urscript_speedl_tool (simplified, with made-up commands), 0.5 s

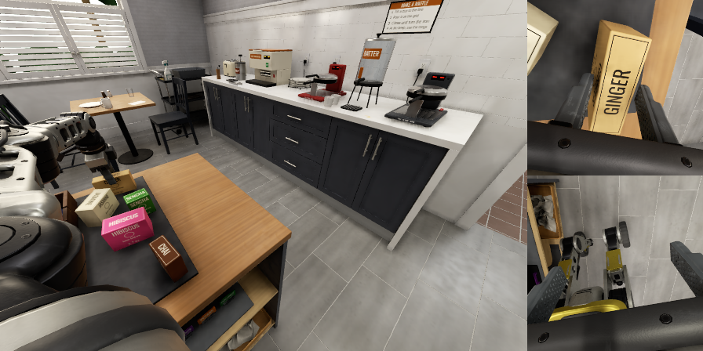R 291 204 13, 0 100 0, 81 0 -58, 110. L -543 391 544, -12 98 16, -51 -20 84, 45. Base. Head 35 35. Camera 470, 0 58 81, 100 0 0

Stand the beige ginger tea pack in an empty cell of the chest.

right: speedl(in_tool([0.000, 0.000, 0.000, 0.00, 0.00, 0.00]), a=5)
right: rq_move(0)
left: speedl(in_tool([0.000, 0.000, 0.000, 0.00, 0.00, 0.00]), a=5)
left: rq_move(167)
set_base([0.000, 0.000, 0.000])
set_head([0.00, 0.00])
